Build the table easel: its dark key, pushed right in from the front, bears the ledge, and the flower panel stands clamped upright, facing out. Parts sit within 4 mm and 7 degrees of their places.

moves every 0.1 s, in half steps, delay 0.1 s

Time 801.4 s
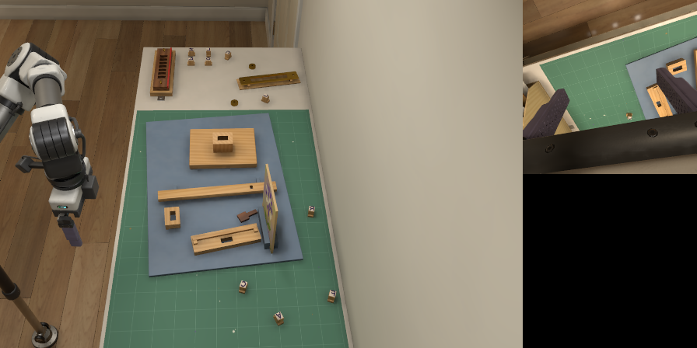C550 R418720403500600500501500600110e380687480

hold
R500494500
R500482500e500482500
R500464500e500464500
R500452500e500454500
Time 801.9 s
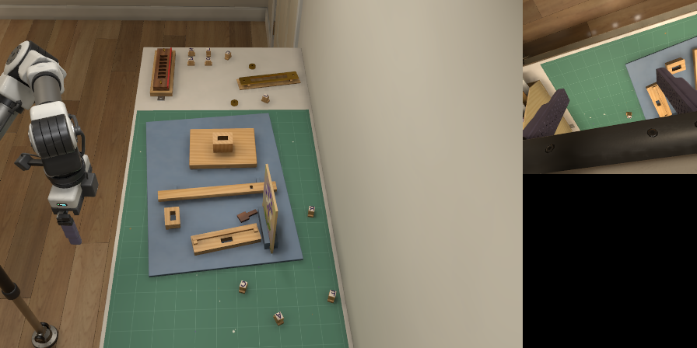C550 R418717403500600500501500600110e380685480

R500448500e501454498
R500450500e501454498
R500454500e500454500
R500460500e500456500
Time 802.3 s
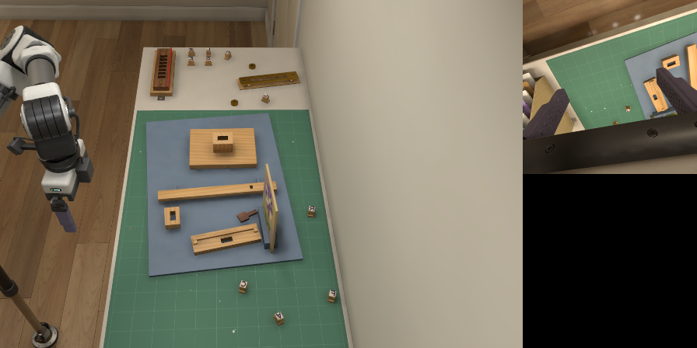C550 R418705403500600500501500600110e381673480

R500472500e501462503
hold
R500498500
hold
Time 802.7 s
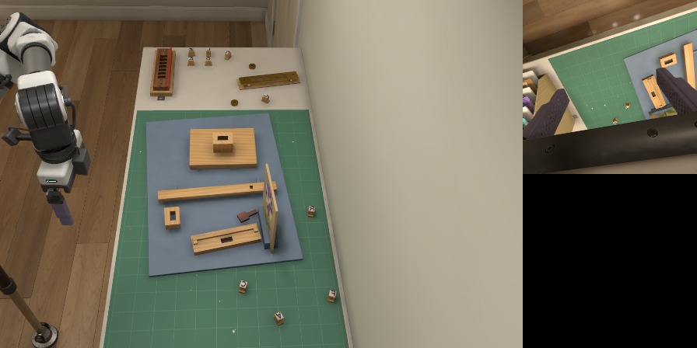C550 R418702403500600500501500600110e381668480

hold
hold
B501501500
B507506500
B518516500
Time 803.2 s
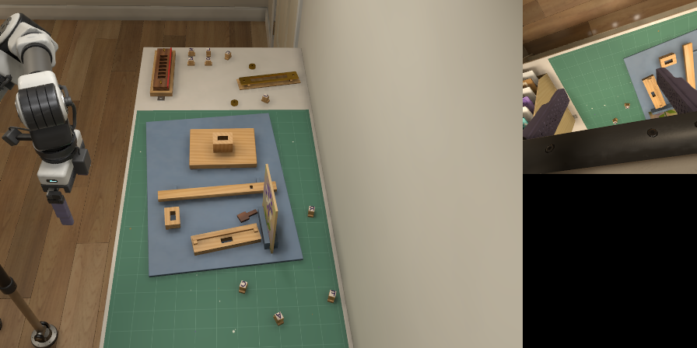C550 R419701403500600500501500600110e381668481

B529525500
B536531500
B537531499
B531527499
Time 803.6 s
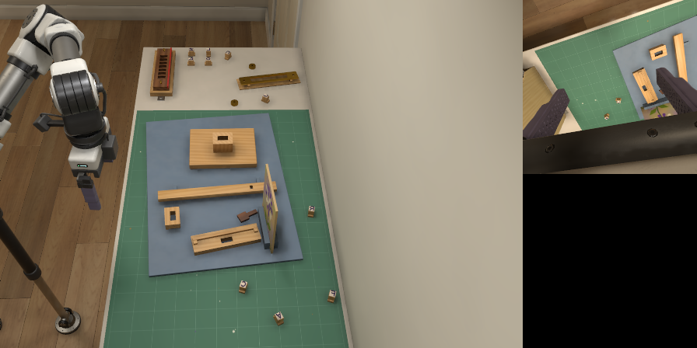C550 R433702415500600500501500600110e395668492

B521518500
B509508500
hold
hold
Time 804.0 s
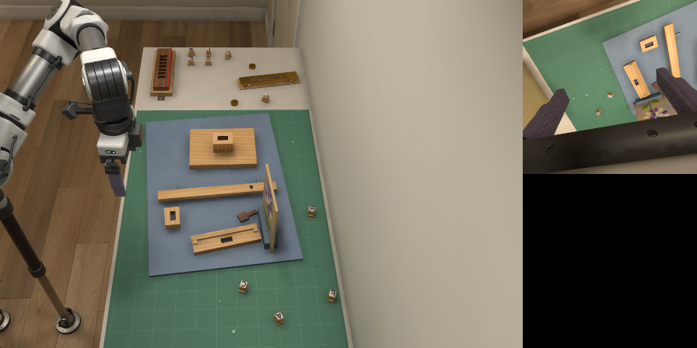C550 R439702420499600500502500600110e401668497

hold
hold
hold
hold
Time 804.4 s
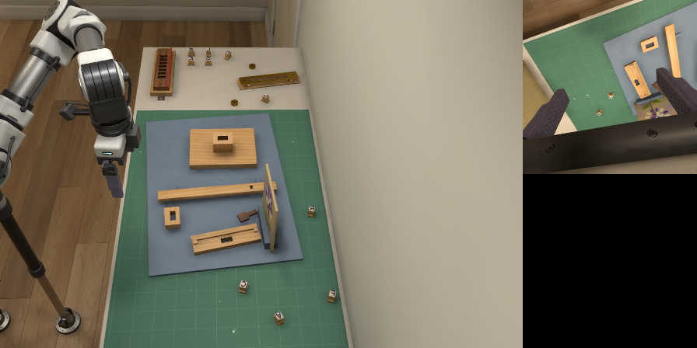C550 R438702419500600500502500600110e401668497

R521524521499500488460
R546552543497500477460
R560570558497500472460
R563574559497500472500
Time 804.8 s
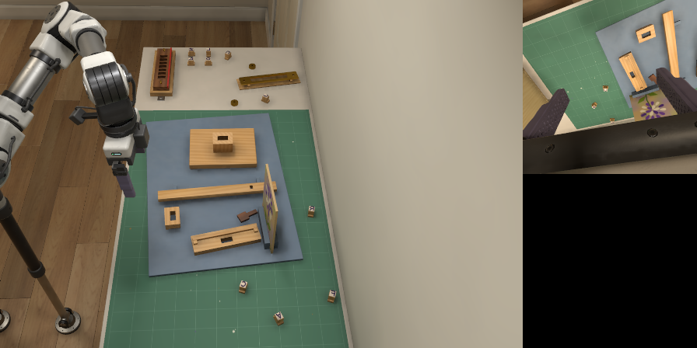C550 R446711427512599499502501600110e397677503

R562576561497498472500
R562578563498498475460e454566539
R559578564500496476470
R558578566499496478500
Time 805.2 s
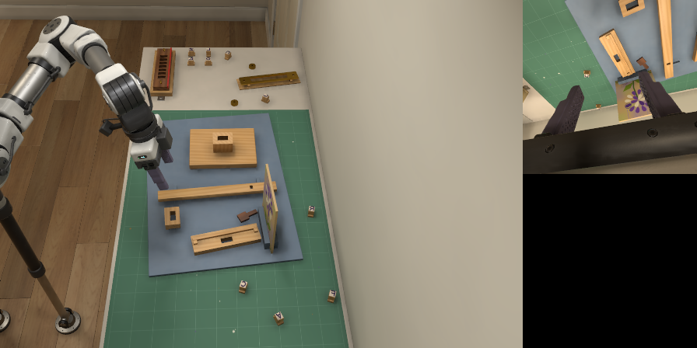C550 R459727439529596497501503600062e389691511

R558578566498496479500
R556580565500494480500
R556580565501492483500
R555578567501492483500
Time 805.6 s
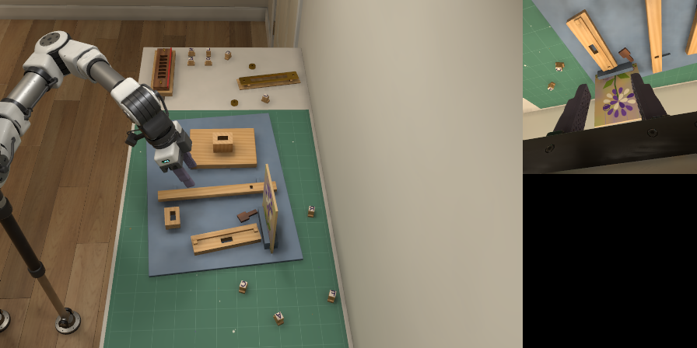C550 R470744453542591498497503600052e381705515

R555578567503492484500
R555580567503492484500
R555580569503492484500e480562500
R555578569505490485500e486566496
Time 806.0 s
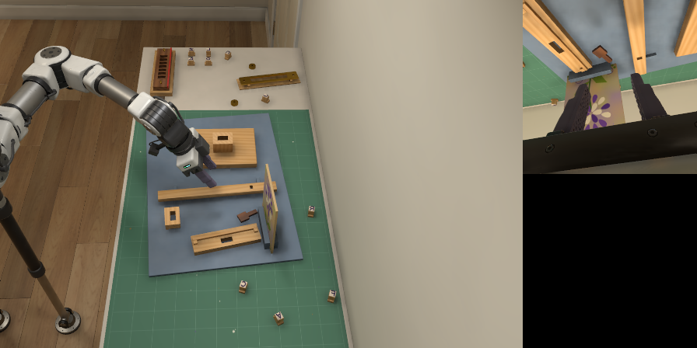C550 R481758465551586501493503600052e378714515

R555578569506490483500e493558492
R553578563507490484500e498554490
R539574544505492489500
R528564521
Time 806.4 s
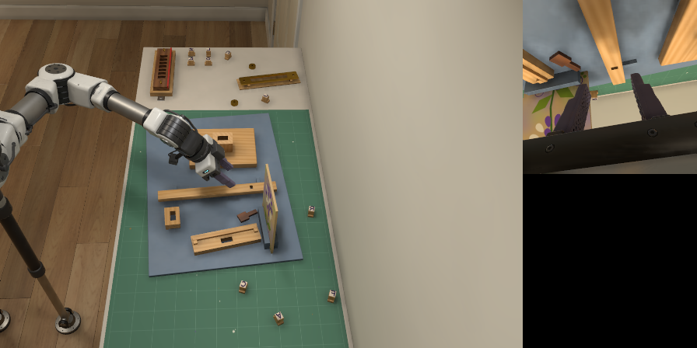C550 R492776479560580509486500599052e376729513

R515540507
hold
hold
hold
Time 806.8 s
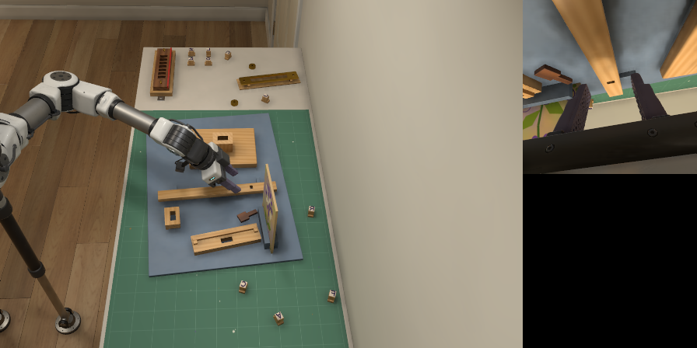C550 R494781480560579509485500599052e377731513

R507512499
R512526497
R511530496
R507524499
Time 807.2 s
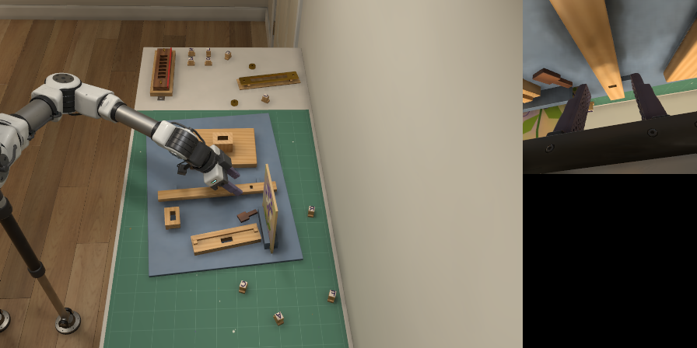C550 R496785479560579509485500599052e379733512

R506520501
R506518501
R504512502
hold
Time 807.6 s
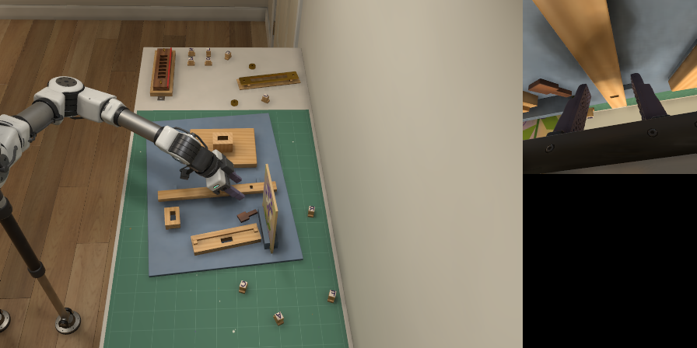C550 R497789479560579509485500599052e380735511

hold
R498500499501500498460
R498500499501500498460
R500500500500500500460
hold
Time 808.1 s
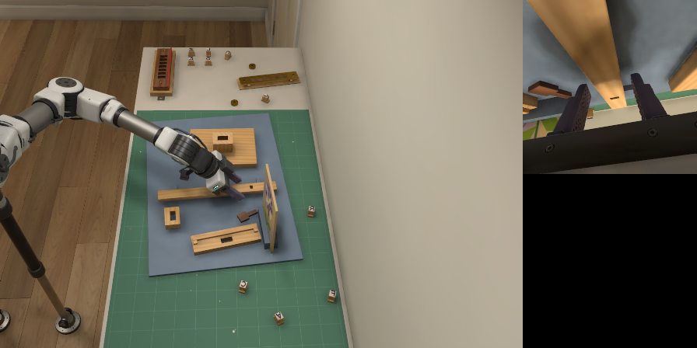C550 R497789479561579509485500599052e379735511

hold
R500500500500500500462
hold
hold
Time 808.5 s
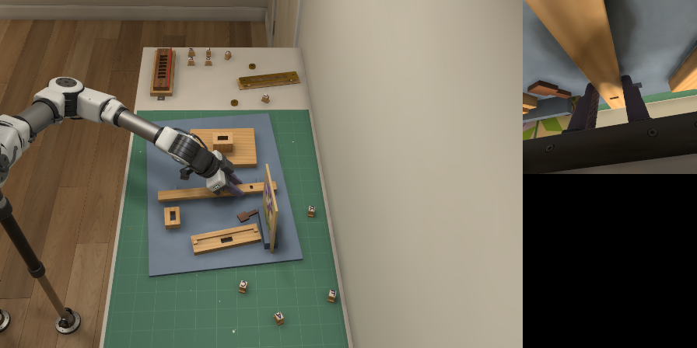C550 R497789479561579509485500599029e380735511

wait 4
R500486500e497500501
R500470500
R499460502497500501500
R496458505496496505500
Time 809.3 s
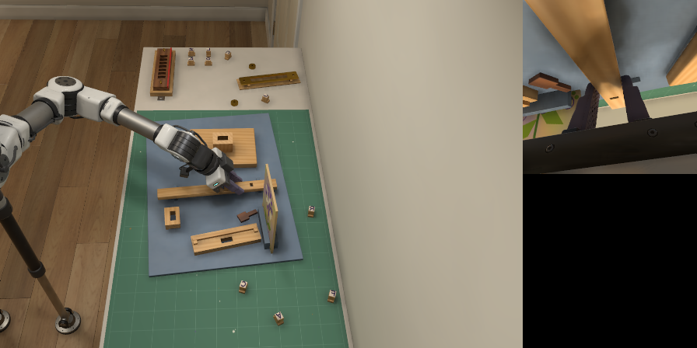C550 R497785479561579509485500599029e379734511

R490456513491490511500
R486454520484482517500
R483452528476478520500
R481450529473476521500
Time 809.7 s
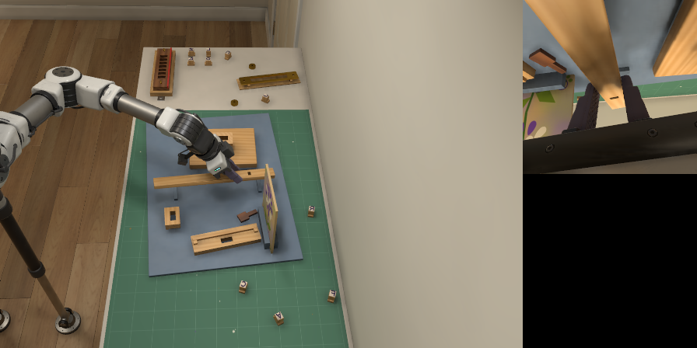C550 R494774483551586506474509596029e380726513

R482448529474474519500e503478503
R485450528472472518500
R487452529473472516500
R489452530473472516500
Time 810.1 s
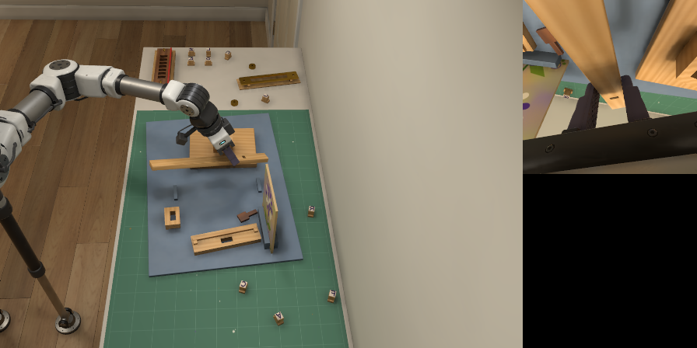C550 R491764489539592497453523585029e381721514

R489454528475470517500
R489458528475470517500
R490460526477470518500
R491464525476470520500
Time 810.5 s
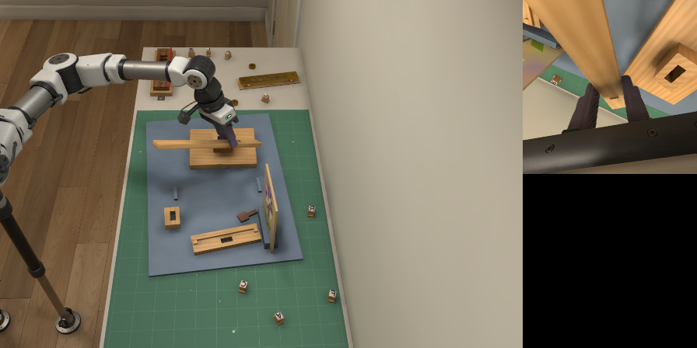C550 R488755495530595487433530568029e383717514

R491466520478468521500
R489468519478468521500
R490470517478470521500
R490474517477470522500
